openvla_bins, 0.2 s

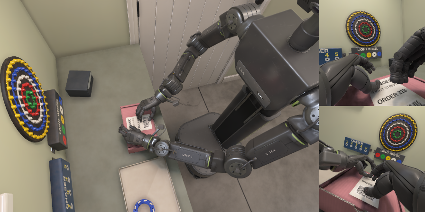R -65 61 961, -24 83 50, -89 1 -45, 27, tips 13 19 104, 18 60 105, 3 59 105, -10 60 102, -23 62 91. L -148 98 959, -51 -33 80, 82 9 56, 29, tips 16 -21 102, 20 -62 105, 5 -62 105, -8 -34 55, -18 -34 49. Base. Camera 1005, 5 -43 -90

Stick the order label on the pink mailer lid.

123 130 133 123 136 119 87 128 128 128 128 128 128 128 128 128 128 128 128 128 128 128 128 128 128 128 128 128 130 127 129 129 128 128 128 128 128 128 128 128 128 128 128 128 128 128 128
